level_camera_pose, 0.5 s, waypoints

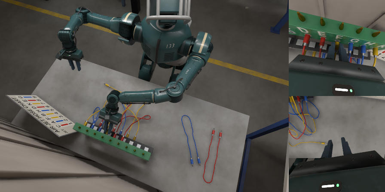R -436 901 587, -6 95 -32, -98 0 21, 28. L -233 975 225, -26 71 -65, -92 2 39, 13. Base. Camera 1935, -3 91 40, 100 3 0
R391725397494595468402500521028 L442744306474571435408502539013 B500500500

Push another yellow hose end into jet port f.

L440743302473569433408501539000
